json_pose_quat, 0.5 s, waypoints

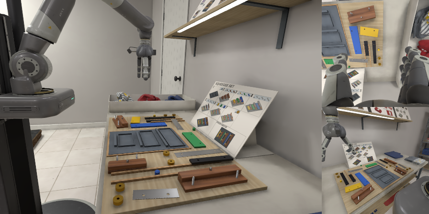R 523 279 282, 0 0 -100, 0 100 0, 152, tips 0 -92 176, 30 90 178, 0 90 178, -30 90 178. Base. Camera 448 -777 341, 16 96 -23, 99 -16 4
{"arm": {"position": [0.523, 0.279, 0.282], "rotation": [0.000, 0.000, 1.000, 0.000], "gripper": 0.152, "thumb": [0.000, -0.092, 0.176], "index": [0.030, 0.090, 0.178], "middle": [0.000, 0.090, 0.178], "ring": [-0.030, 0.090, 0.178]}, "base": [0.000, 0.000, 0.000]}

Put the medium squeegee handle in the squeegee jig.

{"arm": {"position": [0.493, 0.259, 0.294], "rotation": [0.000, 0.150, 0.989, 0.000], "gripper": 0.126, "thumb": [0.000, -0.076, 0.176], "index": [0.030, 0.070, 0.178], "middle": [0.000, 0.071, 0.178], "ring": [-0.030, 0.071, 0.178]}}
